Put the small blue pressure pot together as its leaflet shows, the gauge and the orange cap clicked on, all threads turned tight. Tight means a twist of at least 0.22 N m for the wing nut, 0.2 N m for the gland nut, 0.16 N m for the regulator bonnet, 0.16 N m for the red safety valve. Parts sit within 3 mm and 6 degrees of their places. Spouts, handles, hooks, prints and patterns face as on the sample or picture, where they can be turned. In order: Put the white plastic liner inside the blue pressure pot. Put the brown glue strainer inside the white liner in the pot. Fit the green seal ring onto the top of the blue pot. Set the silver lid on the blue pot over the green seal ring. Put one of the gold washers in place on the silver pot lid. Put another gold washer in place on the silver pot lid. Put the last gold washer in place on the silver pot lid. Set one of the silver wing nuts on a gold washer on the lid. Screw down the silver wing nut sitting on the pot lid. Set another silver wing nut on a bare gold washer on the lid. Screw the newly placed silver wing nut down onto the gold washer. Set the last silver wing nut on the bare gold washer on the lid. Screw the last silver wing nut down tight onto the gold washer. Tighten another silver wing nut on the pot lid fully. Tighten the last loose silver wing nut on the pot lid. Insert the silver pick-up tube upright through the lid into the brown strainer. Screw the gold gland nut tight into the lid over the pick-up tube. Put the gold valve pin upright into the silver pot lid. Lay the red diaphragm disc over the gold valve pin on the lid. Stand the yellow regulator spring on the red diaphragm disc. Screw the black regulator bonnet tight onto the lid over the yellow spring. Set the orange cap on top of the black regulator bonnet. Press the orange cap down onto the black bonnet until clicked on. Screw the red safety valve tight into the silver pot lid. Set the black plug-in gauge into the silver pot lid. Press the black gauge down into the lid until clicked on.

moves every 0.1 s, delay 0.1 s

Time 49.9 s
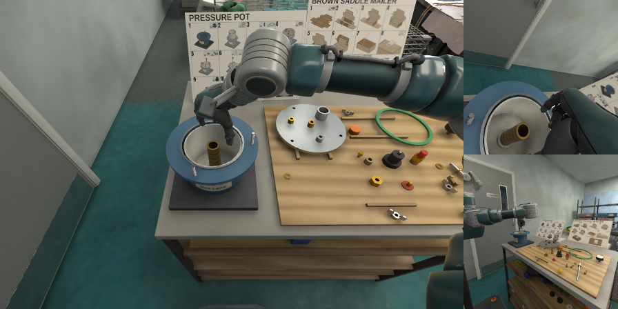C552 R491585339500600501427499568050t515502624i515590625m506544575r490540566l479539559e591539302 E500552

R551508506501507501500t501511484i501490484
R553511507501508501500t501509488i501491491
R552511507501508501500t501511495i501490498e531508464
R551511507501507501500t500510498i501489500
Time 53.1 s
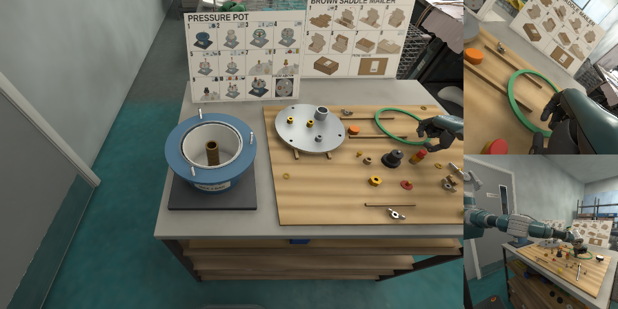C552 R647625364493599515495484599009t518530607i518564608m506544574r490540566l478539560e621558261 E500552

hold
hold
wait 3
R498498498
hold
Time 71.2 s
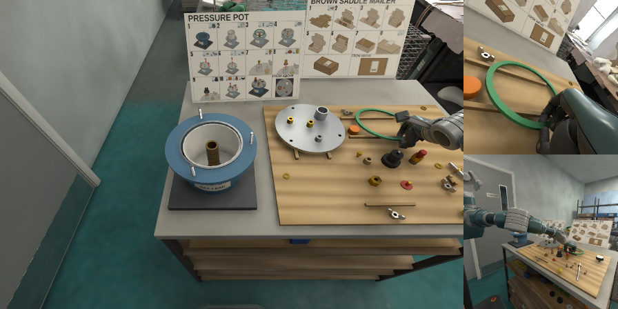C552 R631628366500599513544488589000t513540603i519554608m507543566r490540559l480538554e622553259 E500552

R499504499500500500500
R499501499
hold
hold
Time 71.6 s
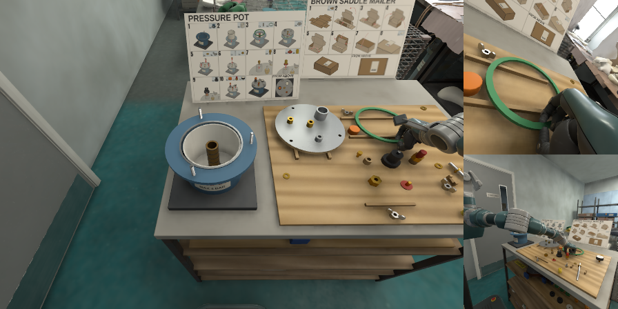C552 R631629366500599513544488589000t513540603i519553607m507543566r490540559l480538554e622553259 E500552

R498500499500500500500t506516491i503483488l500499500
Rt502506497i501493496l500499500
Rt500499500i500499500l500501500
R499499498i500501500l500501500
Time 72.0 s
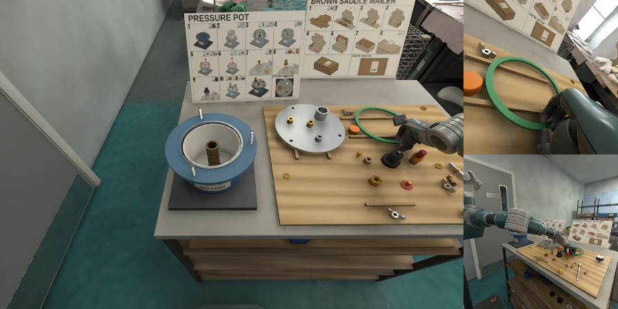C552 R631629366500599513544488589000t511538604i519554608m507543566r490540559l479538554e622553259 E500552

Rt501499499i500502500
Rt501499499i500502499
Rt501495500i499507499m500500501r500500501l501500501
Rt503487502i498514500m500500504r500500502l501500502
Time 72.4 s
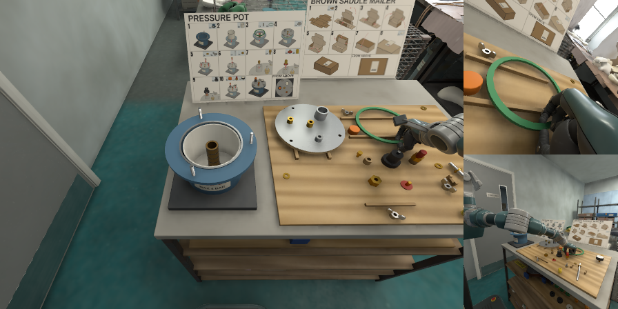C552 R631629366500599513544488589000t512536603i519556607m507543566r490540559l479539554e622553259 E500552

Rt504486504i498515500m500500506l500500502
Rt504493502i499508501m500500506r500501504l500500502
Ri499502500r500500504l500500502
Ri500499500r500500504
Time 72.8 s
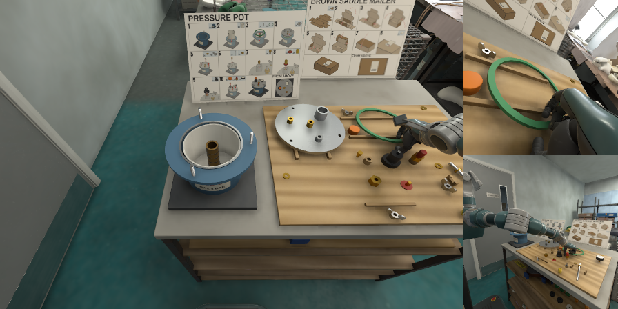C552 R631629366500599513544488589018t516524607i517571608m507543573r490540562l479538557e622553259 E500552

Ri500499500l500500502
Rm500500501r500500502
hold
Rl500501501
hold
R498498499
R498493499
R499487499
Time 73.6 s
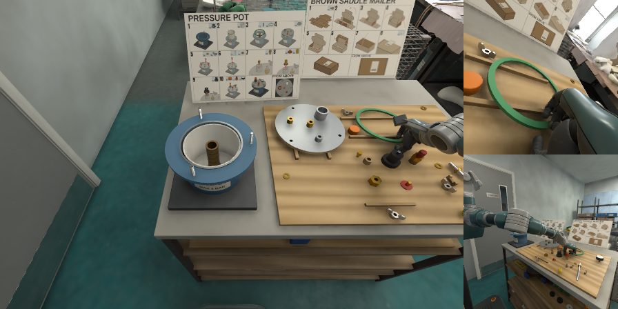C552 R631629366500599513544488589017t517525606i517570608m507543574r490540566l478539560e622553258 E500552

R499485499
R499488499
R499493499
hold
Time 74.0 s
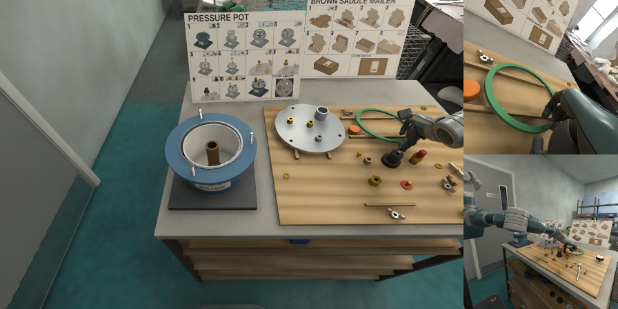C552 R631624366500599513544488589017t517525606i517570608m507543574r490540566l478539560e622552257 E500552

hold
hold
R497494500t501505500i501495500
R494489500499501500500
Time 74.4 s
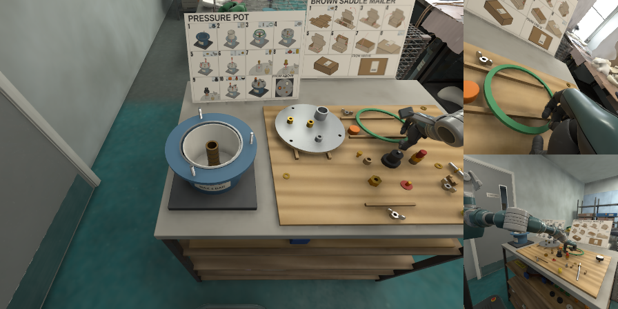C552 R631623366500599513544488589017t517525606i517570608m507543574r490540566l478539560e622552257 E500552

R485489502497502500500t500502499i500498499
R476493504496503500500t501510496i501491495m500500498r500500498l501500498
R472498505495504499500t500501500i500499500m499500500r499500500l501500500
R475503503495504499500t500505498i501492498m500500499r500500499l500500499
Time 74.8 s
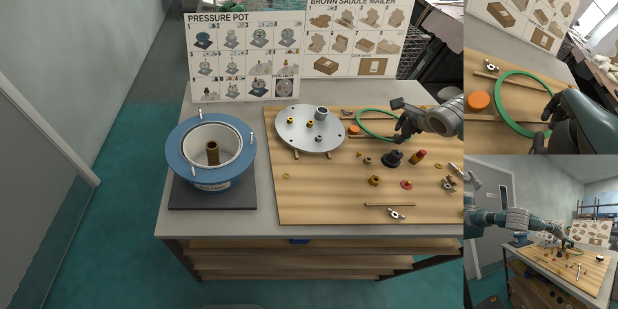C552 R624620367501600508547492588005t518533604i518562605m507543573r490540565l479539559e622552259 E500552

R484506501t500496502i499504503m500500501r500500501l500500501
R493507500499501500500
R498505499
hold
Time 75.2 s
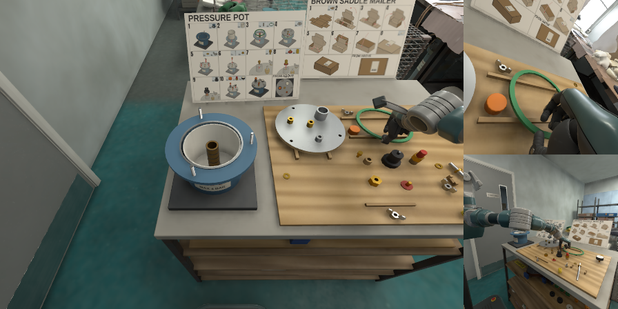C552 R619623368502600505550495586009t518530606i518564608m506543574r490540566l479539559e620552264 E500552

hold
hold
R498503499
R498508498
R498510498
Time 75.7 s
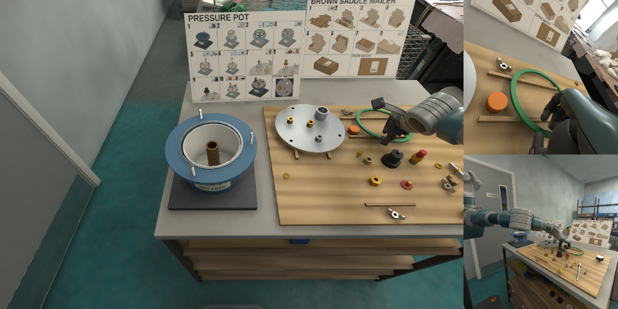C552 R619624368501600504550495586009t518530606i517565608m506543574r490540566l479539559e620552264 E500552

R499508499
R499504499e499498504
hold
hold
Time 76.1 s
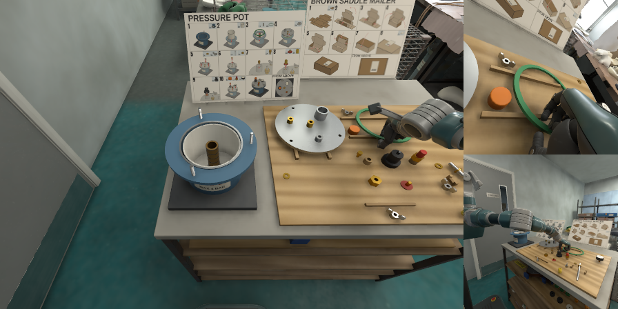C552 R619627368502600504550495586009t518530606i517565608m506543574r490540566l479539559e620553265 E500552

hold
Rt500502500i501497500
Rt500505500i501495500
hold
Ri500495500
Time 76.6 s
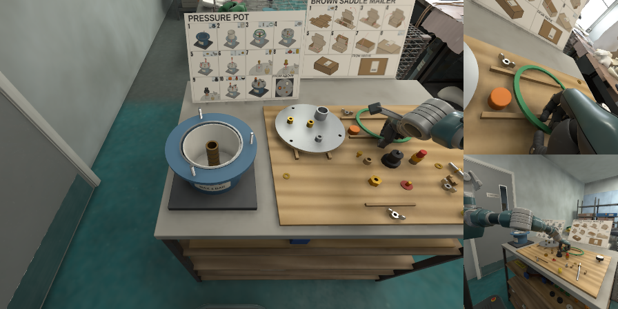C552 R619627368502600505550495586005t518533606i518561608m506543574r490540566l479539559e620552265 E500552

Ri500495500
Rt500501500i501495500
Rt500502500i501495500
Rt500503500i500497500
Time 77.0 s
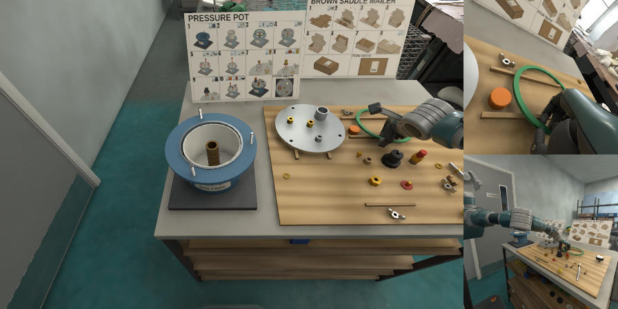C552 R619627368502600505550495586000t518535606i519556608m506543574r490540566l479539559e620552265 E500552

Rt500503498i500495497r500500499
Rt502514491i503487490m500500497r500500497l500500498
Rt503522484i505479482
Rt503523483i505478482m500500497r500500497l501500497
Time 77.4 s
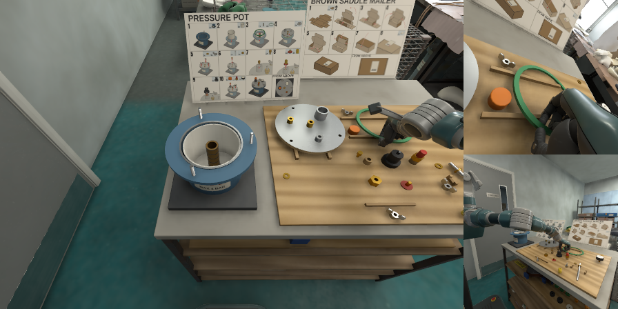C552 R619627368502600505550495586000t518537605i519554607m506543572r490540564l479539558e620552265 E500552

Rt503523485i505478483m500500497r500500497
Rt504522486m500500497r500500497l501501498
Rm500500497r500500497l500500498
Rm500500497r500500497l500500498
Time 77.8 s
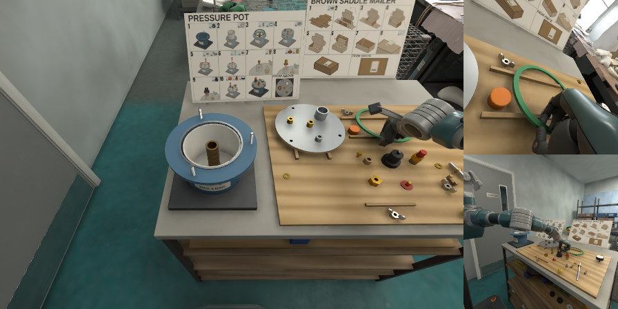C552 R619627368502600505550495586000t517538604i519554607m507543569r490540561l479540556e620552265 E500552

hold
Rm500500497r500501498l501498500
hold
Rm500500499
Rl501500500
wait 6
R499495499
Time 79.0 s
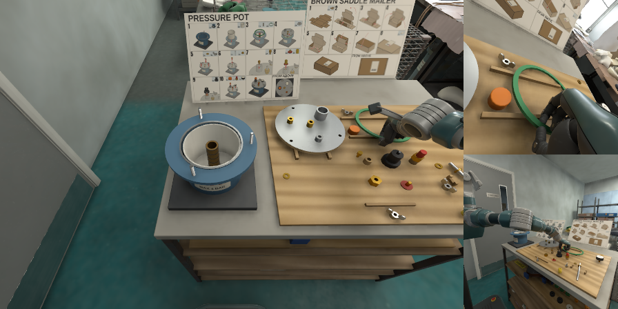C552 R619627368502600505550495586000t517538604i519554607m507543565r491541558l480538554e620552265 E500552

R499489499501500499500
R498483499
R498478499
R499474499501500499500
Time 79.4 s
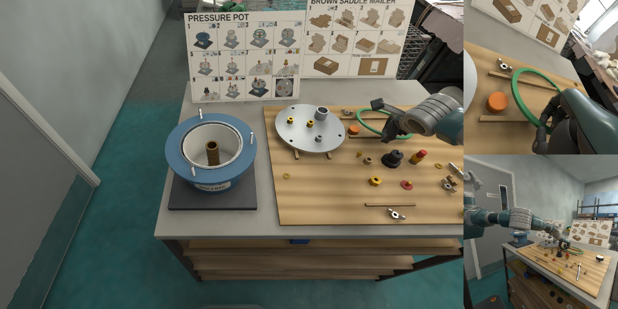C552 R618622368502600505550494586000t517539604i519554608m507543565r491541558l480538554e620551264 E500552

R499474498
R499476499501500499500
R499480499501500499500
R498485499
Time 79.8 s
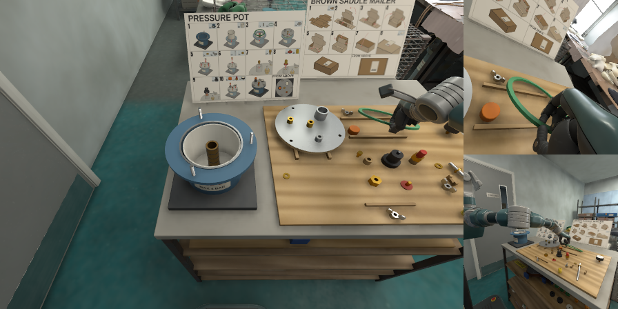C552 R619611368504600507550492586000t517540602i519555609m507543565r491541558l480538554e621549261 E500552

R498490499
hold
R500498499
hold
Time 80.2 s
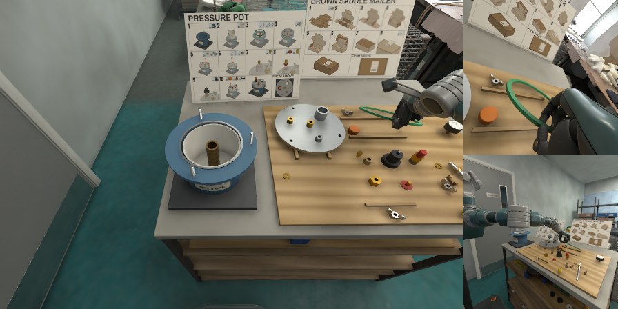C552 R618608368504600507550492586000t517540602i519555609m507543565r491541558l480538554e621549261 E500552

R499499499
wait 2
R499505499
R499511499
R499516499
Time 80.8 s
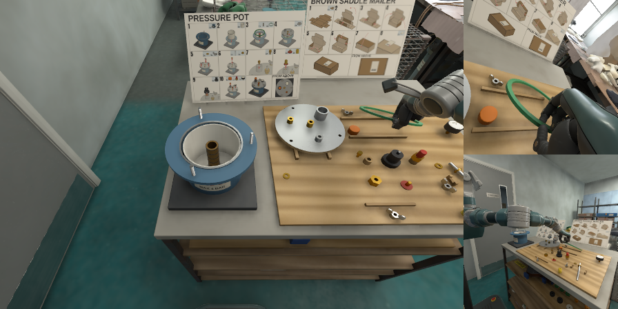C552 R619610368504600507550492586000t517540602i519555609m507543565r491541558l480538554e621550261 E500552

R499518499499500501500
R499519499
R499520499
R499520499500500501500e498502507
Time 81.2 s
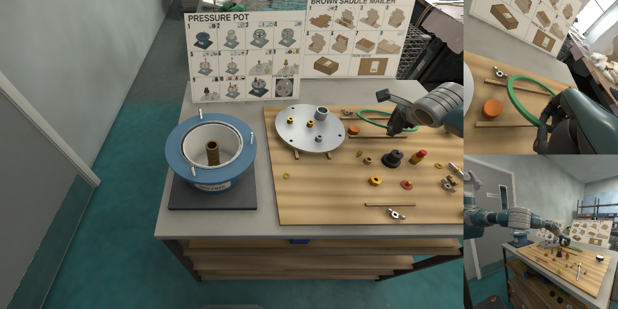C552 R619618368503600506550493586000t517540602i519555609m507543565r491541558l480538554e621551263 E500552

R499518499499500501500
R499514499499500501500
R499510499
R499504499
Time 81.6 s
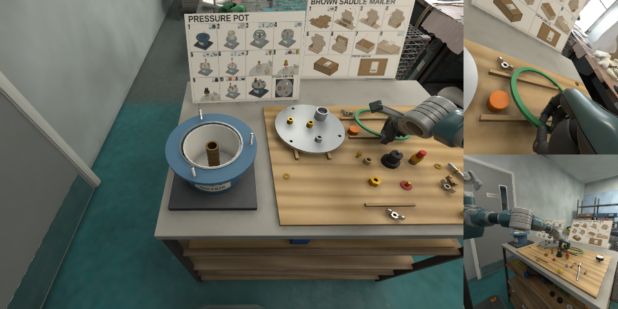C552 R619626368502600505550495587000t517539603i519554608m507543565r491541558l480538554e620553265 E500552

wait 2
Rt504516490i504482487l499500500
Rt501506497i501493496l499500500
Rt500499500i500499500l501500500
Rt500499500i500501500l501500500
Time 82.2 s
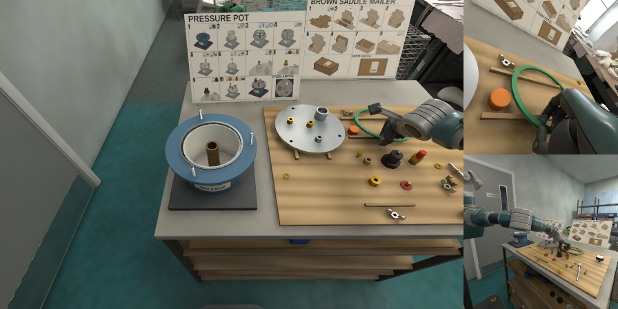C552 R619627368502600505550495587000t517538604i519554608m507543565r491541558l479538554e620553265 E500552

Rt500499499i500502499
Rt500499499i500502499
Rt500495500i499506499m500500502r500500501l500500501
Rt500487502i499513500m500500505r500498503l500500502
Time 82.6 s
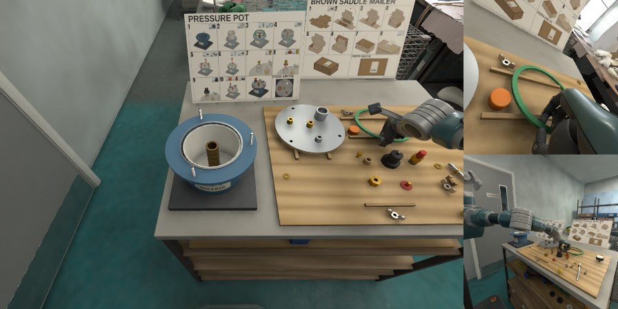C552 R619627368502600505550495587000t517536604i519557608m507543565r491541558l479538554e620553265 E500552

Rt500487503m500500506r500499506l500501504
Rt500494502i499507500m500500506
Rm500500504l500501503
Rm500500503r499500502
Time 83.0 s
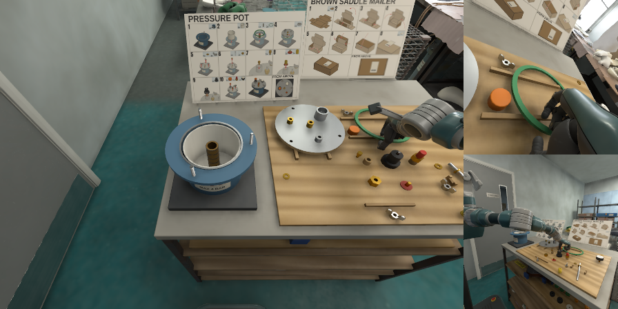C552 R619627368502600505550495587018t516523606i517570608m507543571r491539563l479539558e620553265 E500552

hold
Rr500500502
Rr500501501
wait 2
R499493499
R499487499
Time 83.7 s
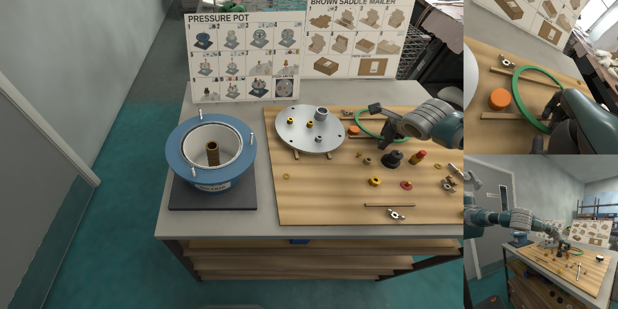C552 R619627368502600505550495587016t516525607i517570608m507543574r490540566l479539559e620553265 E500552

R499485499
R499487499
hold
R499497498
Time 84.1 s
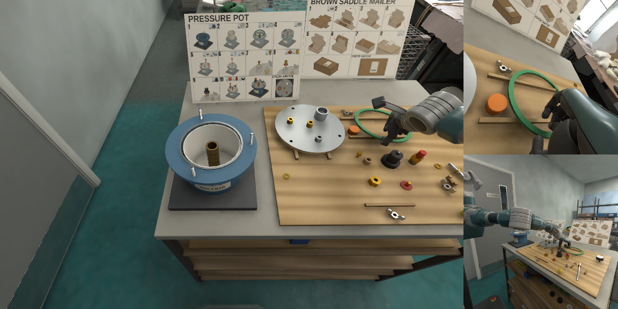C552 R618622368502600505550495587016t516525607i517570608m507543574r490540566l479539559e620552264 E500552

hold
R499499499
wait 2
R501495499500498500500t501502500i500497500
R503490498500495500500t501502499i501497499
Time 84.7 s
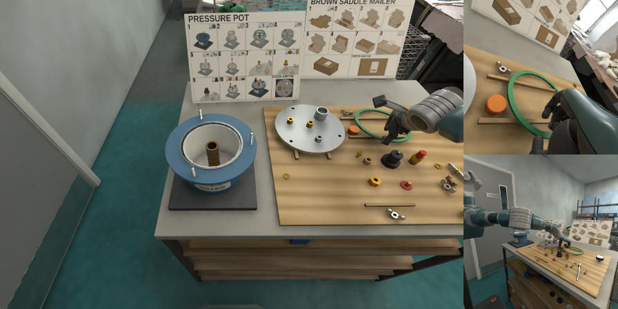C552 R618621368502600505550495587016t516525607i517570608m507543574r490540566l479539559e620551263 E500552

R505490497501492501500t501512496i502489496m500500498r500500498l500500499
R507495497501488501500t500503500i500497500m500501500r500500501l500500501
R509499496501485501500t501507498i501493498m500500499r500500499l500500499
R510501496501483501500t500495502i499503502m500500501r500500501l500500501
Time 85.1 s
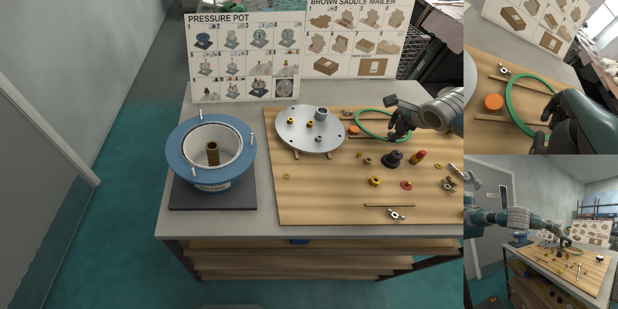C552 R621618367500600505539495592005t517532604i518562606m507543573r490540565l478539559e621551260 E500552

R511502496502483501500t500500499i500497499l501500500
R511502496502483501500t499497502i499504502
R510503496501485501500t500499501
R508504497501487500500
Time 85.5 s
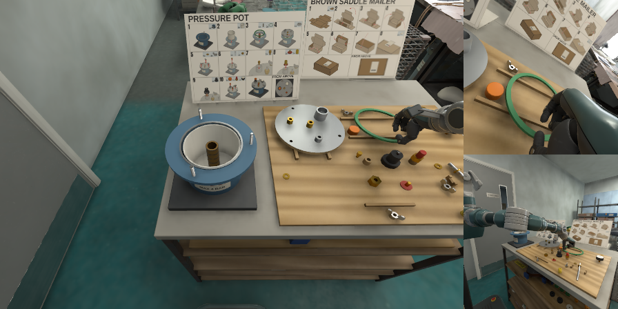C552 R626620366496600507515494599006t517531605i518562606m507543574r490540566l479539559e622552257 E500552

R504507497501491500500
R502507498501495500500
R500504498
hold
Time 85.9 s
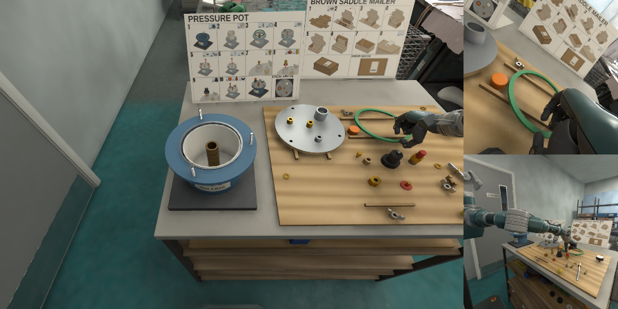C552 R628622366494600507501493600009t517530606i517565608m507543574r490540566l479539559e622554258 E500552

hold
hold
R498505499500499500500
R497510500499499500500
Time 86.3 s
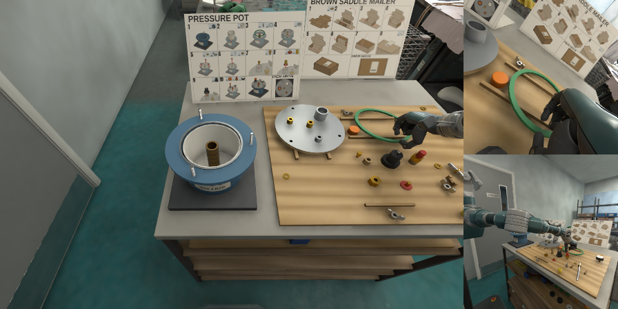C552 R629624365494600507500493600009t517530606i517565608m507543574r490540566l479539559e622554258 E500552

R497511500499499500500
R497509500
R497505499
hold
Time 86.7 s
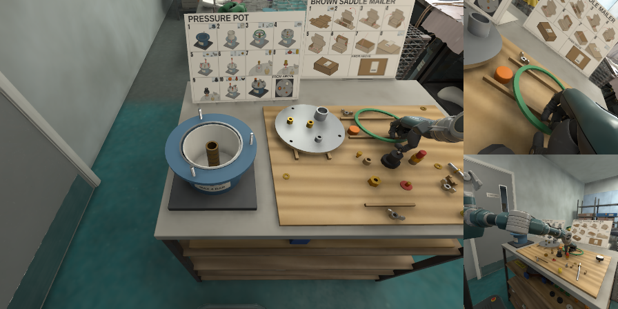C552 R628628366494600506499494600009t517530606i517565608m507543574r490540566l479539559e621555260 E500552

hold
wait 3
Rt500505500i501495500
hold
Ri501495500
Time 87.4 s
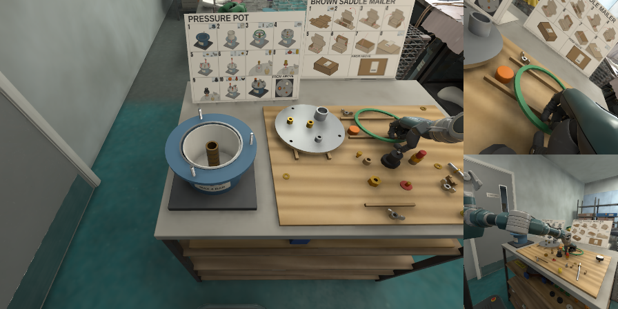C552 R628628366494600506499494600004t517533606i518561608m507543574r490540566l479539559e621555260 E500552

Ri500495500
Ri500495500
Rt500501500i500495500
Rt500502500i501495500
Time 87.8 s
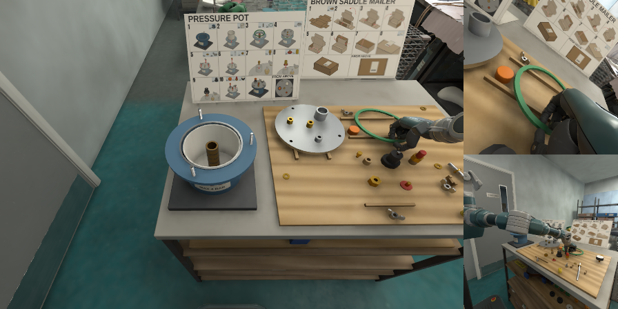C552 R628628366494600506499493600000t517535607i518556608m507543574r490540566l479539559e621555260 E500552

Rt500499499i500499499
Rt501509494i502491493m500500499r500500499l500500499
Rt503519487i504483486m500500497r500500497l500500497
Rt504525483i506478482
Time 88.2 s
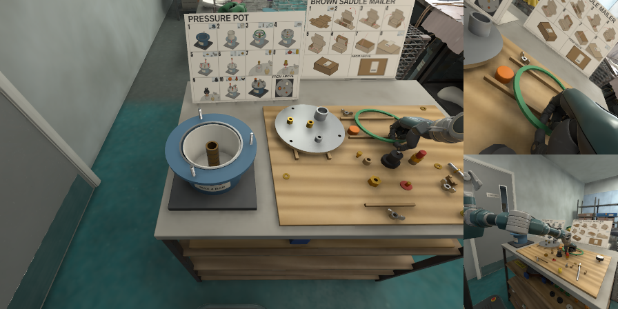C552 R628628366494600506499494600000t518537604i519554606m507543573r490540565l479539558e621555260 E500552

Rt503523485i505479484m500500497r500500497l501500497
Ri505478484m500500497r500500497l501501498
Rm500500497l501501498
Rt504522486m500500497r500500497l500500498
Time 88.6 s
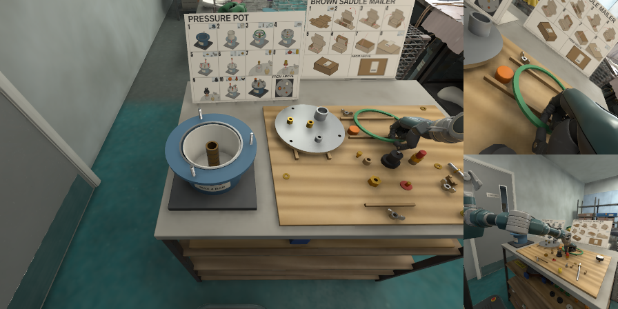C552 R628628366494600506499493600000t517538604i519554607m507543569r490540561l479540555e621555260 E500552

hold
Ri505478482m500500497r500501497l500500498
Rl501498501
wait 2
Rl501500500
hold
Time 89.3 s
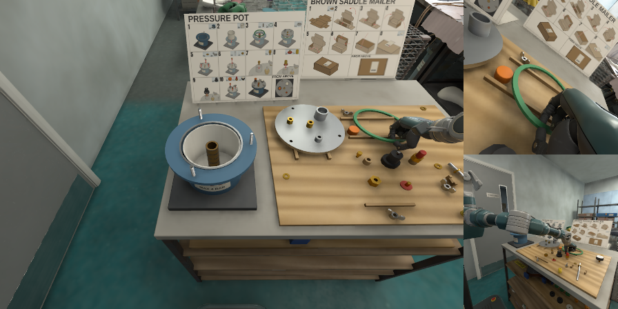C552 R628628366494600507499493600000t517538605i519554607m507543565r491541558l480538554e621555260 E500552

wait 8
R498498499
hold
hold
hold
hold
R499494498
R499489498
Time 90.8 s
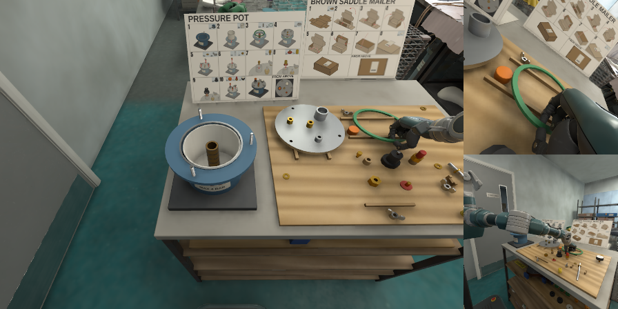C552 R628627366494600506499494600000t517538604i519554607m507543565r491541558l480538554e621555260 E500552

R498482499500500499500
R497478499501500498500
R497474499501500497500
R498473499e502492496
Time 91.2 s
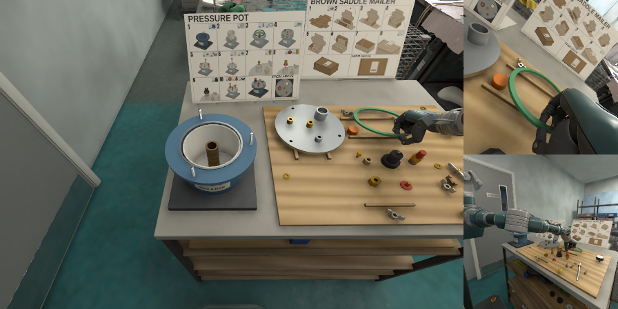C552 R628620366496600507499493600000t517538604i519554607m507543565r491541558l480538554e622554258 E500552

R498476499500500498500e502493498
R498480499501500498500e502496498
R498485499e500498498
R499490499e499499500
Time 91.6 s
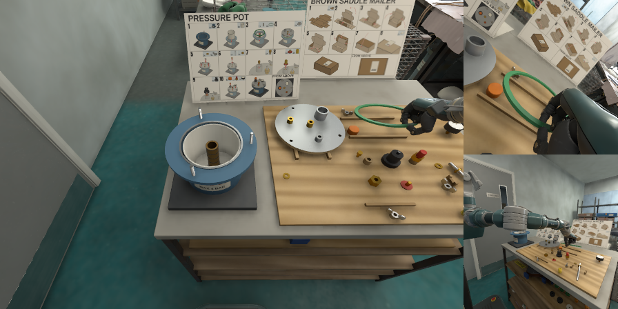C552 R628610366499600508499492600000t516539603i519554608m507543565r491541558l480538554e623550256 E500552

R499495499e500500501
Re499500501
hold
hold
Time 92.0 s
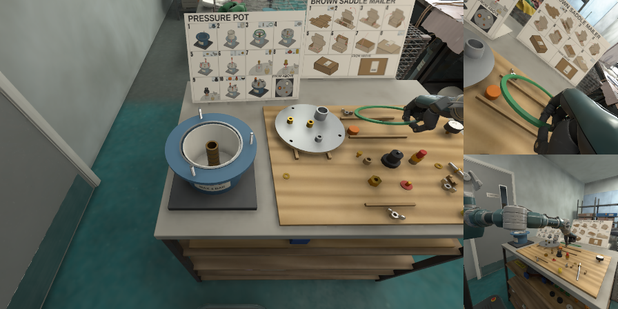C552 R628609366499600508499492600000t515540602i519554608m507543565r491541558l480538554e623550256 E500552

R498504498
R499511498
R499516499499500501500
R499518499499500502500
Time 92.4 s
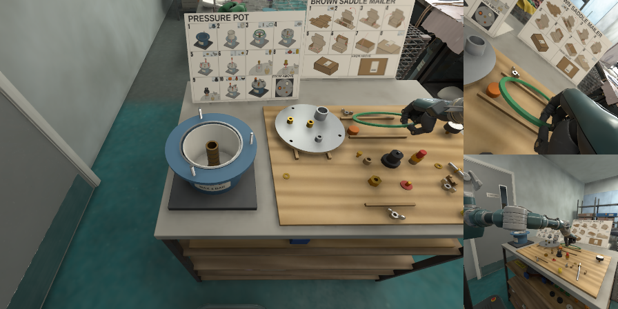C552 R628612366499600508499492600000t515540601i519554609m507543565r491541558l480538554e623551256 E500552

R499520499500500502500
R499520499500500502500
R499519499
R499518499499500501500
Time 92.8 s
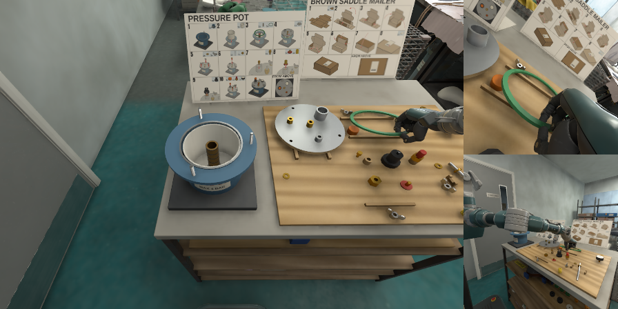C552 R628621366495600507499493600000t515540602i519554608m507543565r491541558l480538554e622553258 E500552

R499514499499500501500
R499509499
R498504498
hold
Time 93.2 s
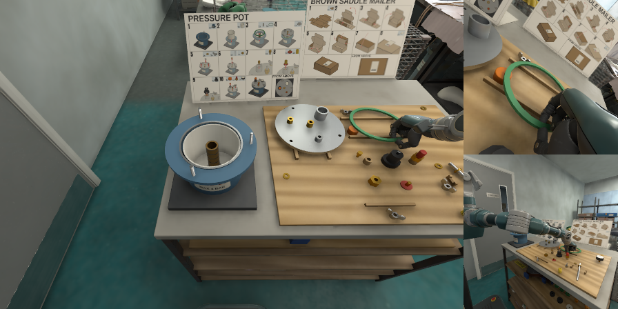C552 R628627366494600506499494600000t515539604i519554607m507543565r491541558l480538554e621555260 E500552

hold
R499499499
Rt505517490i504482487l499500500
R498499499500500501500t501506497i501493496l499500500
Rt500499500i500499500l501500500
Ri500501500l501500500
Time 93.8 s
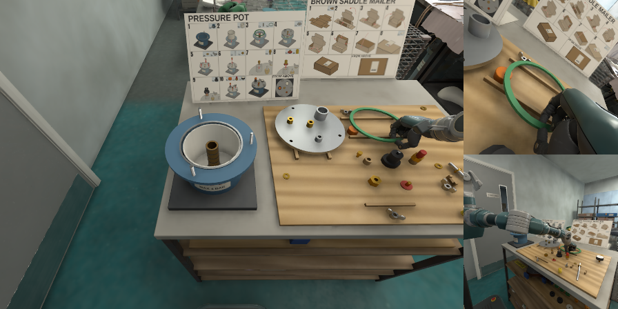C552 R628627366493600506499493600000t515538604i519554608m507543565r491541558l479538554e621555260 E500552

Rt500499499i500502499
Rt500498499i500502499
Rt501495501i500506500m500500502r500500501l500500501
Rt501487502i498514500m500500505r500499504l500500502
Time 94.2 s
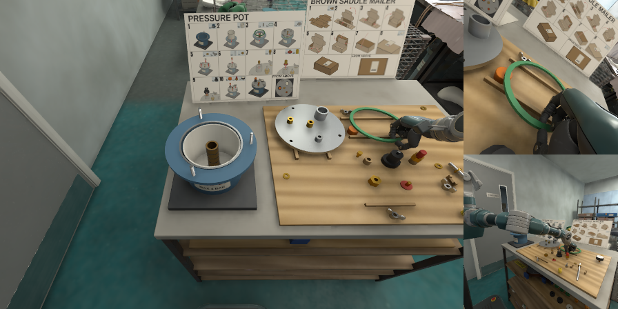C552 R628627366493600506499494600000t515536604i519557607m507543565r491541558l479538554e621555260 E500552

Rt501488503m500500506l500501504
Rt502494501i499507500m499500506r500498503
Rm499500504r500500502l500501503
Rt501501500m500500503r500500502
